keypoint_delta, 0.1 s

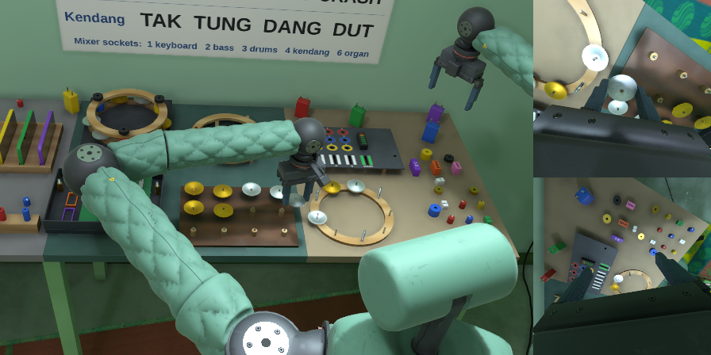R 583 885 1357, 0 100 0, 66 0 -75, 110. L 184 1095 1133, 0 100 0, -94 0 -34, 48. Base. Camera 1166, 7 67 74, 100 -10 0

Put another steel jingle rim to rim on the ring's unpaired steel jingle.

R501500501 L544502498505501503494501499 B500500500
